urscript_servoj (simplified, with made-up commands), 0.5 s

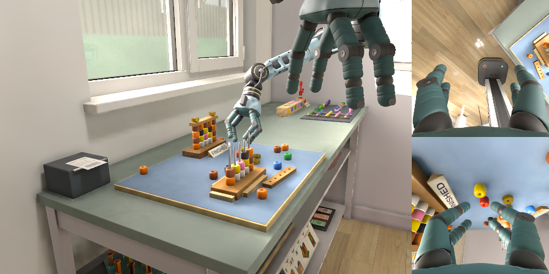R joints 98 113 -121 120 -79 45 42, 365 -388 75, 40 39 -83, -70 71 0, 34, tips 19 -25 131, 19 25 131, -19 25 131, -19 -25 131. L joints 114 48 -97 105 -72 96 -33, 446 184 289, 0 0 -100, 0 -100 0, 112, tips 19 66 131, 19 -66 131, -19 -66 131, -19 66 131. Torso joints 639. Base. Camera 684 526 337, -21 -94 -26, -97 23 -4
right: servoj([1.7127, 1.9713, -2.1074, 2.0963, -1.3820, 0.7934, 0.7296])
right: rq_move(178)
right: set_thumb([0.019, -0.025, 0.131])
right: set_index([0.019, 0.025, 0.131])
right: set_middle([-0.019, 0.025, 0.131])
right: set_ring([-0.019, -0.025, 0.131])
left: servoj([1.9926, 0.8437, -1.6957, 1.8330, -1.2507, 1.6838, -0.5805])
left: rq_move(0)
left: set_thumb([0.019, 0.066, 0.131])
left: set_index([0.019, -0.066, 0.131])
left: set_middle([-0.019, -0.066, 0.131])
left: set_ring([-0.019, 0.066, 0.131])
set_torso([0.639])
set_base([0.000, 0.000, 0.0000])

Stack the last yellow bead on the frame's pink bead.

right: servoj([1.7112, 1.9714, -2.1092, 2.0907, -1.3753, 0.7915, 0.7199])
right: set_middle([-0.019, 0.024, 0.131])
right: set_ring([-0.019, -0.024, 0.131])
